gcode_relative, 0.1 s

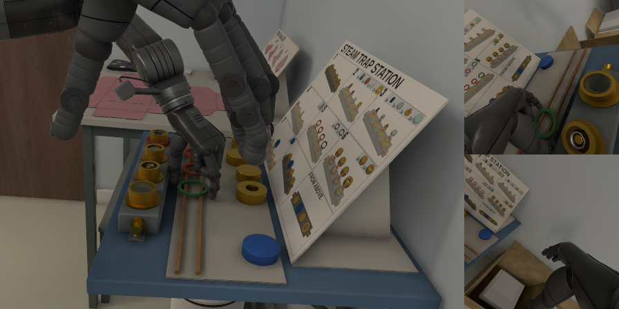R 473 -340 282, 0 0 -100, 100 0 0, 96, tips 15 -12 123, 21 106 124, 4 106 125, -13 107 122, -28 104 102. L 530 59 19, 0 -1 -100, -79 61 0, 44, tips 15 -6 124, 15 -87 126, 6 -43 74, -10 -40 66, -21 -39 59. Base. Camera 478 -603 386, 15 90 -41, 99 -12 11

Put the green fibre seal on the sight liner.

T2 G91 G1 X-0.1 Y-0.1 Z-0.4 A0.1 B0.1 C-1.0 S40.3
T2 M100 (thumb) -0.2 -4.2 0.0
T2 M100 (index) -0.1 3.5 0.1
